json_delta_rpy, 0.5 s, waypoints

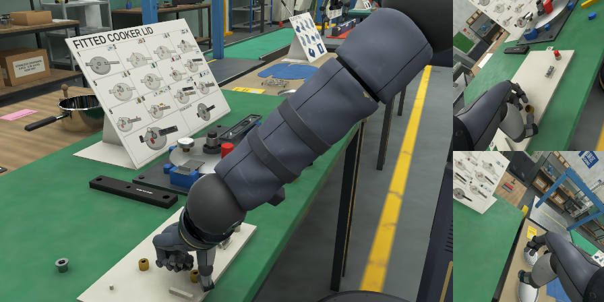R 419 -436 312, 0 0 -100, 100 0 0, 40, tips 15 19 124, 24 75 125, 6 74 125, -10 40 66, -21 39 60. L 207 610 12, 0 0 -100, -92 39 0, 14, tips 18 -27 106, 17 -68 108, 6 -43 75, -10 -40 66, -21 -39 59. Camera -139 1004 457, 53 -75 -39, -82 -58 -1

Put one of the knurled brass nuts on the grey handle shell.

{"right": {"position": {"x": 0.2, "y": -0.3, "z": 0.2}, "rotation": {"roll": 0.0, "pitch": 0.0, "yaw": 0.1}, "thumb": {"thumb_x": 0.1, "thumb_y": -0.4, "thumb_z": 0.0}, "ring": {"ring_x": -0.1, "ring_y": 0.0, "ring_z": -0.5}, "little": {"little_x": 0.2, "little_y": 0.0, "little_z": 0.0}}, "left": {"position": {"x": -0.2, "y": -1.0, "z": -2.7}, "rotation": {"roll": 0.1, "pitch": 0.0, "yaw": 0.0}, "grip": 0.08, "thumb": {"thumb_x": 0.0, "thumb_y": -4.5, "thumb_z": 0.0}, "index": {"index_x": 0.0, "index_y": 4.5, "index_z": 0.0}, "middle": {"middle_x": 0.2, "middle_y": -0.1, "middle_z": -0.3}, "ring": {"ring_x": -0.1, "ring_y": 0.5, "ring_z": -0.4}, "little": {"little_x": 0.2, "little_y": 0.0, "little_z": -0.3}}}
